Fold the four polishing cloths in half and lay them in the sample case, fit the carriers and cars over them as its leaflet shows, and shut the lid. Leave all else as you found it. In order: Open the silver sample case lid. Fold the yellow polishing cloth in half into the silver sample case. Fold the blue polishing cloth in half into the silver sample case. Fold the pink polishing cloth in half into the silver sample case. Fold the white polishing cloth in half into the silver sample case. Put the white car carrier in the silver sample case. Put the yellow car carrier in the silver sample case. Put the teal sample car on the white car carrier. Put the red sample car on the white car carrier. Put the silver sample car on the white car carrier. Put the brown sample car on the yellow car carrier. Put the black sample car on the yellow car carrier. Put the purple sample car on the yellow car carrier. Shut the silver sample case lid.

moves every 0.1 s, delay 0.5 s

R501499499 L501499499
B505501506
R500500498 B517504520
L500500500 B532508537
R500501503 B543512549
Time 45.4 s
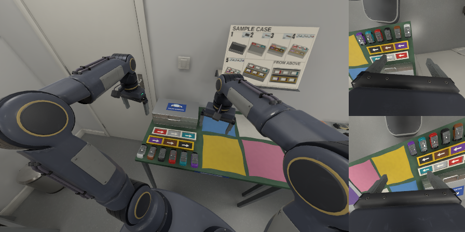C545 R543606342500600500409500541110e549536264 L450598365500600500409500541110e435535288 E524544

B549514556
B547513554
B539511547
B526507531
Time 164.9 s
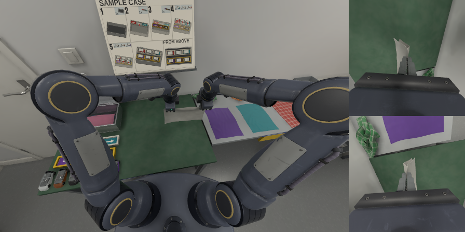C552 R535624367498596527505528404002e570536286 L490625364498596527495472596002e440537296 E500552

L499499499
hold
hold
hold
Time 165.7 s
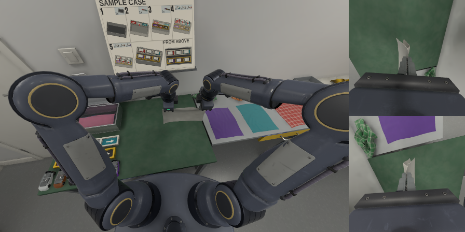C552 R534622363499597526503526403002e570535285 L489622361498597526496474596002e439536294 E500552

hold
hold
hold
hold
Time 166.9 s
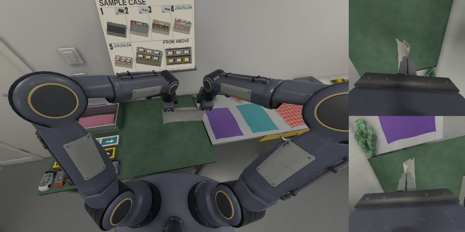C552 R534622363499597526503526403002e570535284 L489622361498597526496474596002e439536294 E500552

B500501500
B499507502
B498518506
B498530509
L496499499500500499500 B497540512
R498499499 B496548515
B495556518
B494561519
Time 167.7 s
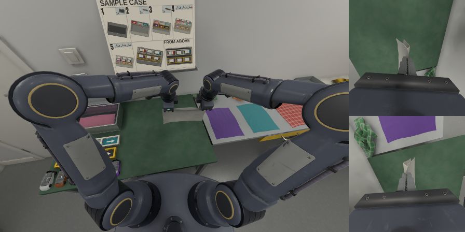C552 R534622363498597526503526403002e568535284 L489622361498597526496474596002e437536294 E500552

B493565520
B494565520
B494563520
B494561519
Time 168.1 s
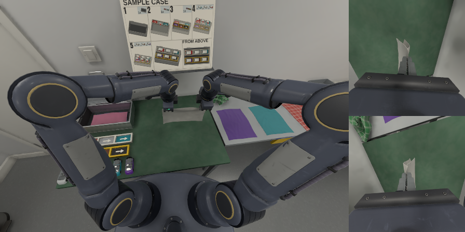C552 R534622363499597526503526403002e569535284 L489622361498597526496474596002e438536294 E500552

B495555517
B496547515
B497539513
B497529509
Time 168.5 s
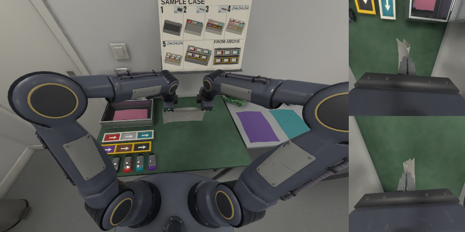C552 R534622363499597526503526403002e570535284 L489622361499597526496474597002e438536294 E500552

B498517505
hold
hold
hold
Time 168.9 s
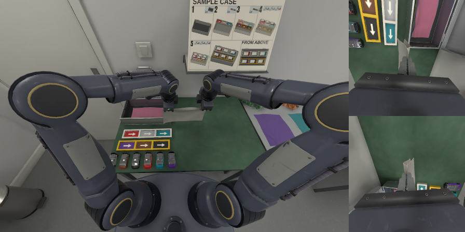C552 R535622363499597526503526403002e571535284 L489622361499597526496474596002e439536294 E500552

hold
hold
hold
hold
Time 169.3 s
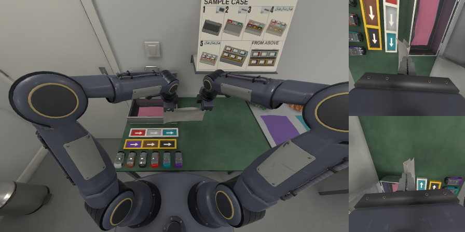C552 R535622363499597526503526403002e570535284 L489622361499597526496474596002e439537294 E500552

hold
hold
hold
R496499499 L496499499
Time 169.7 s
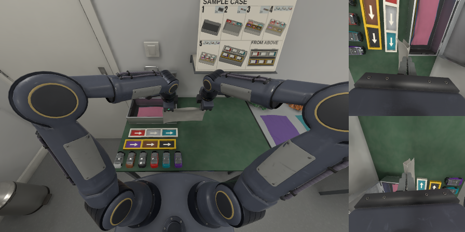C552 R534622363499597526503526403002e570535284 L489622361499597526496474596002e439536294 E500552

R492499499 L492499500
R486498500 L486498501
R480497501501501500500 L481497502500501500500
R475497502 L475497503501501500500
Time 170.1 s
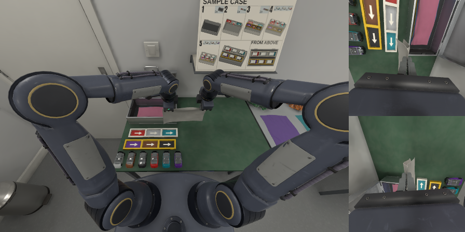C552 R534622363499597526503526403002e570535284 L489622361499597526496474596002e439536294 E500552

R471497503 L471497505501501500500
R467497505501501500500 L467497507501501500500
R466497507 L466497508501501500500
R467498507501501500500 L468498508
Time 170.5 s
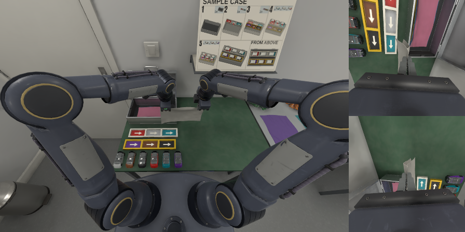C552 R529621364499596526503526404002e568536286 L484621362499597526497474597002e435536292 E500552

R467499508 L468498510501501500500
R466499510501500500500 L466499512
R465499512502500500500 L464499513502500500500
R465499515 L465499515
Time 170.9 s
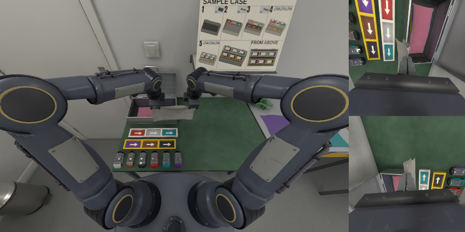C552 R515620366499596527501527404002e562537293 L470620365499596527498473596002e429536289 E500552

R466499517502500500500 L465498517502500500500
R469500519503500500500 L469499518502500500500
R473500520 L472499520502500500500
R480499522503500501500 L479500522503500501500
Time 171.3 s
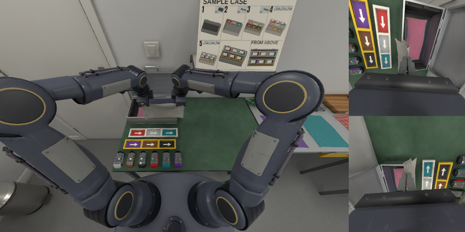C552 R500620371500596528501528404002e552540300 L455620371500596528499472596002e424536287 E500552

R487500525503500501500 L487500524503500501500
R492501529504500500500 L492500529504500500500
R495503534505500500500 L494503534504500500500
R497505534505500500500 L497505534504500500500
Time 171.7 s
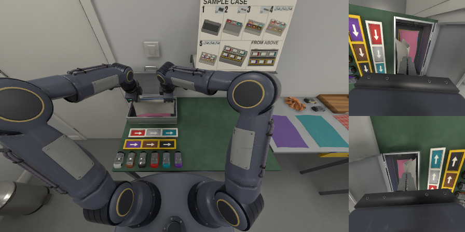C552 R486620380500595531501531405002e541545308 L441620379500595531499469595002e421538289 E500552

R499507534504500500500 L499507534505500500500
R500513532504500500500 L500512532505500500500
R501518528504500501500 L500518528504500501500
R501521521503500501500 L500521521503500501500
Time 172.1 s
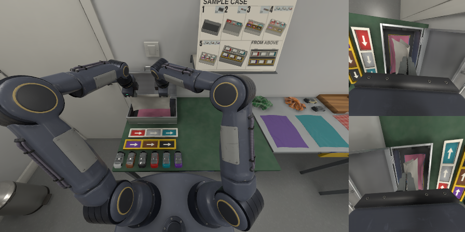C552 R482621392500593536501536407002e534552315 L436621392500594535499465594002e421543298 E500552

R501522514502500500500 L500522514
R501520507 L500520507
R501517504 L501517504501500500500
R501512501501500500500 L502511501
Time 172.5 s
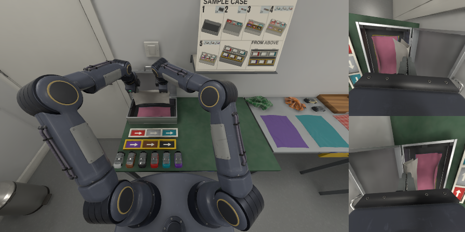C552 R481627407500592540500540408002e529561322 L436627406500592540500460592002e423550308 E500552

R501507499 L501507499
hold
R501500499
hold
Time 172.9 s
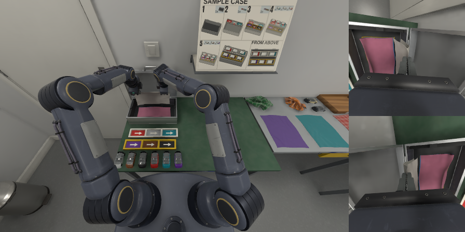C552 R481636411500591542501542409002e528567325 L436636411500591542500458591002e423554314 E500552

hold
hold
hold
hold
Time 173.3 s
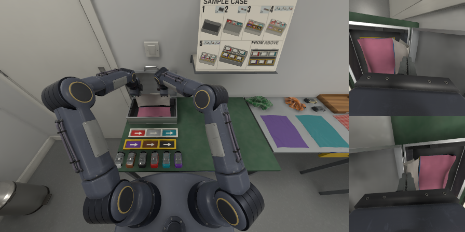C552 R481638411500591542501542409002e528567325 L436638411500591542500458591002e423555314 E500552

hold
hold
R501502498 L501502499
R501504497 L501505498
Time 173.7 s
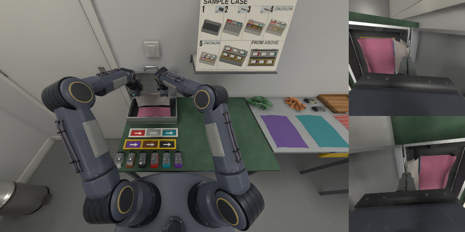C552 R481638412500591542501542409002e528567325 L436638411500591542500458591002e423555314 E500552

R501508496 L501508495501499500500
R501509493 L501509493
R501510489500499500500 L501509490
R501510487 L501510488
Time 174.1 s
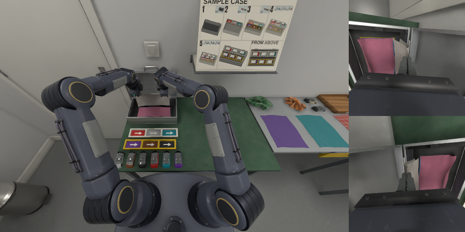C552 R481638411500591542501542409002e528567325 L436638411500591542500458591002e423555315 E500552

R501509487 L501510487499500500500
R501510487499500500500 L501510487
R501511487497500500500 L501511486498500500500
R501511487 L501511487498500500500
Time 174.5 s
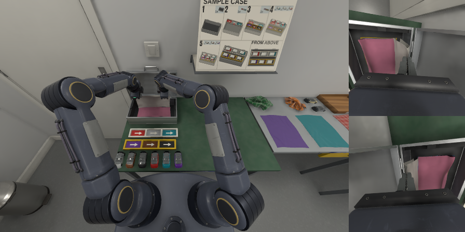C552 R481643409500591542501542409002e528566325 L436643408499590543499457590002e423555314 E500552

R501511487498500500500 L501511487498500500500
R501510487497500500500 L501510487497500500500
R501511486496500500500 L501510487496500500500
R501511486496500500500 L501511487496500500500
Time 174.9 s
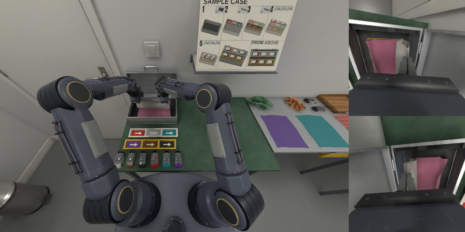C552 R481648403500592540501540408002e529565324 L436648403500591541499459591002e423554313 E500552

R501511486496500500500 L501511487496500500500
R501511487496500500500 L501511486495500500500
R501512487495500500500 L501512486495500500500
R501512486495500500500 L501512487495500500500
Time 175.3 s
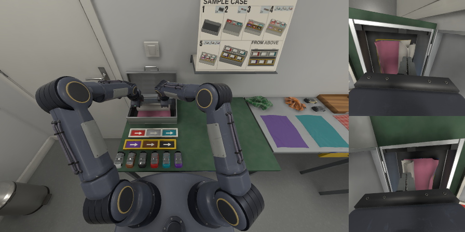C552 R481653398500593536501536407002e529564324 L436653398500593537499463593002e423554313 E500552

R501511486494500500500 L500512486495500500500
R501511486494500500500 L501511486495500500500
R501511486494500501500 L501510486494500500500
R500511486494500500500 L501510487494500500500
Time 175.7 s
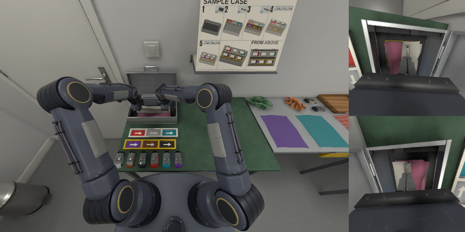C552 R481658393500595530501530405002e529565325 L436658392500595530499470595002e422555314 E500552

R501508489495500500500 L501508489495500500500
R501506491496500500500 L501506491495500500500
R501504493497500500500 L501504494
R500502496498500500500 L500502496498500500500
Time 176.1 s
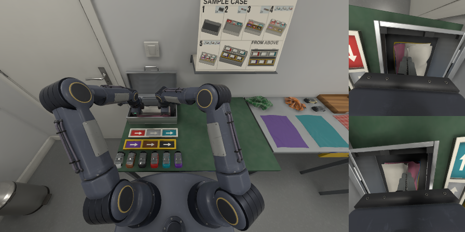C552 R482664387499598521501521402002e530567326 L436664387500598522499478598002e422556315 E500552

hold
R501500499
hold
hold
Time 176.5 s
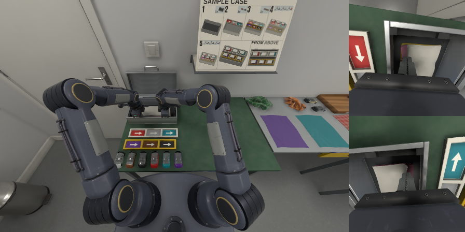C552 R482667383500599515501515401002e530569327 L436667383500599516499485599002e421558316 E500552

R501499499
R501499499499500500510 L500499499500500501510
R501499498498500500500 L501499498498500501500
R501500498496500500500 L501500498496501500500
R500499498495500500500 L501500498495501500500
R500499497494501500500 L500500497494500500500
R501499497495501500500 L501499496495500500500
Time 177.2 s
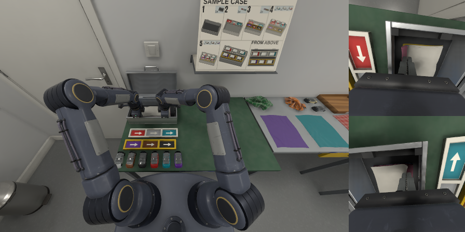C552 R481667383500599514501514401002e530569327 L436667383500599515499486599002e421558316 E500552

R501500498496500500500 L501499497496500500500
hold
hold
hold
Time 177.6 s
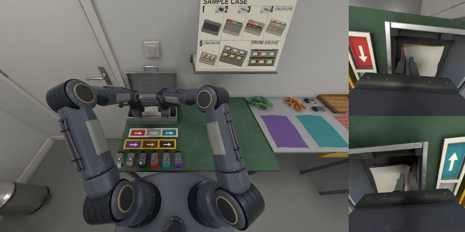C552 R481667382500600508501508400012e530572329 L436667382500600508500492600012e421560318 E500552

L501498499
R501495499 L501495499
R501490498500500500503 L501490499500500501503
R500483498 L500483499500500501503
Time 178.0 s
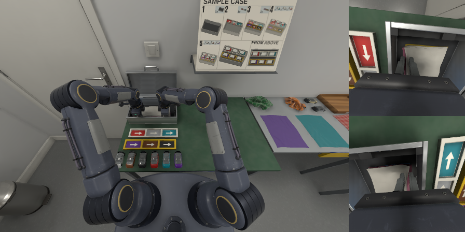C552 R481667382500600503501503400012e530573330 L436667381500600503499497600012e421561319 E500552

R501478499501500500506 L500478499501500500506
R501475499 L501475498
R501473498502500501503 L501473498502500500503
R500475499 L501474499502500500500
R500478499502500500500 L501478499502500500500
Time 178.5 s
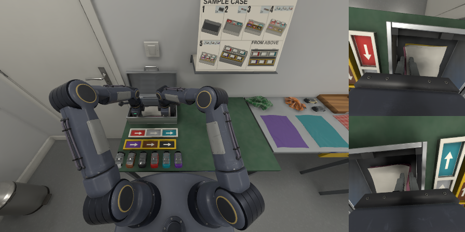C552 R482665381500600503501503400012e531571329 L436665381499600503500497600012e422559317 E500552

R500484500 L500484500
R501491499 L501491499
L501495500
R501498499
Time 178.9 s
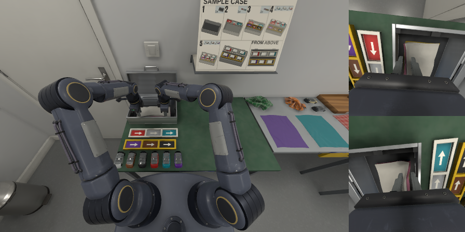C552 R482654381499600505501505400021e533565326 L436654381499600506500494600021e421553312 E500552

hold
hold
R506498495 L502500501
R512498489499500500503 L504500503499500500494
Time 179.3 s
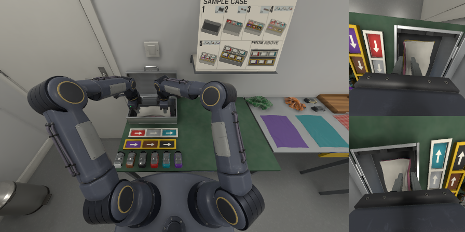C552 R481648382500600507501507400021e533563324 L436648381500600507500493600021e421551310 E500552

R521497482498500500500 L507500506498500500500
R527496477497500500500 L509501508497500500489
R532495472497500500500 L511502509497500500500
R535495471497500500500 L511502509497500500500
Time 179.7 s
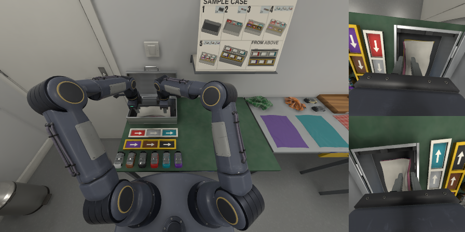C552 R482648381500600507501507400021e534562324 L437648382500600507500493600021e421552310 E500552

R536494471497500500500 L512502508498500500500
R537494471498501500503 L513503507498500500497
R537494472 L513504506
R536495473 L513505506
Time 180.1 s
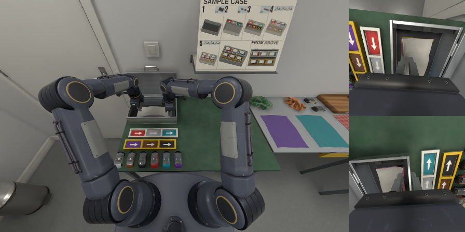C552 R493647372500600503501503400024e543555319 L440649385500600503500497600010e424555315 E500552

R536494474 L514506506
R537494474 L514507506501500500495
R537494474 L514508505
R537495474499500499503 L514508504
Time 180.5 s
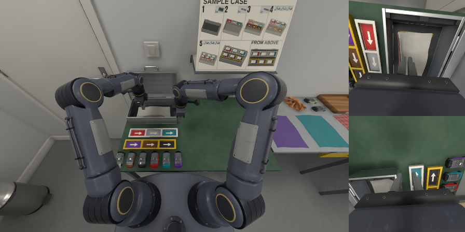C552 R509644359500600501500501400027e556546309 L445651389500600499499501600004e427559320 E500552

R537495475 L512508503
R536495474 L511508502
R536495473 L510510500
R535495474 L509510499
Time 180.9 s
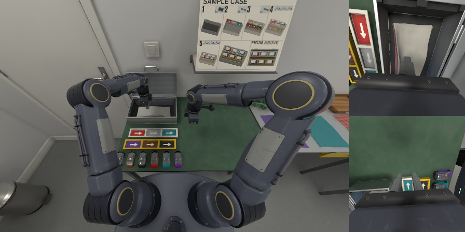C552 R525642348499600501500501400027e566540297 L451654392500600500500500600000e431562323 E500552

R536495473500500500500 L509512499
R536496473 L508513499
R532496475 L506513499
R527496479 L505511499
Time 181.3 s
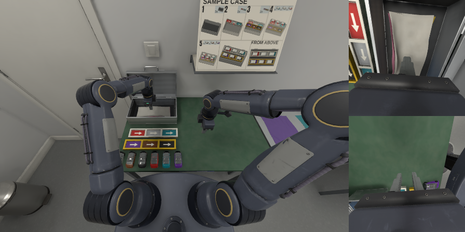C552 R541640337500600500500500400030e574536282 L456658393500600500499500600000e434565326 E500552

R519497485 L503507499
R512499490 L502505499
R505499495
hold
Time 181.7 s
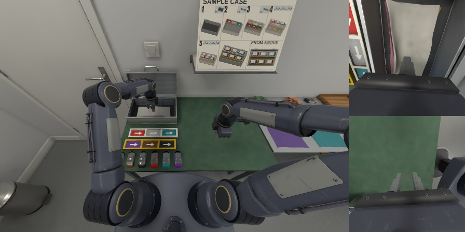C552 R556639326500600500500500400030e577533266 L459664393500600500500500600000e436568328 E500552

hold
hold
hold
hold
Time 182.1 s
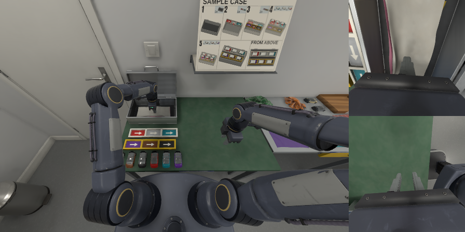C552 R562638322500600500500500400030e576533260 L461667393500600500500500600000e436569329 E500552

L499499499
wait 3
L499500498
L499500496
L499500494
L500500492
L500500490
L499500490
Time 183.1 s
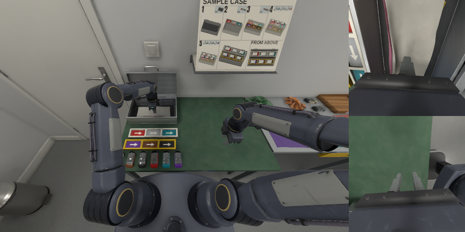C552 R562638322500600500500500400030e576533260 L460667393500600500500500600000e436569329 E500552

L499500490
L500500489
L500500489
L500501489
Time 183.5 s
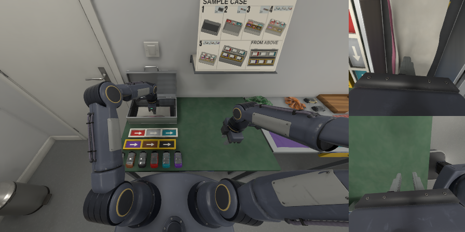C552 R562638322500600500500500400030e576533260 L460667390500600500499500600000e435567328 E500552

L500501489
L500501491
L500502493
L500504493
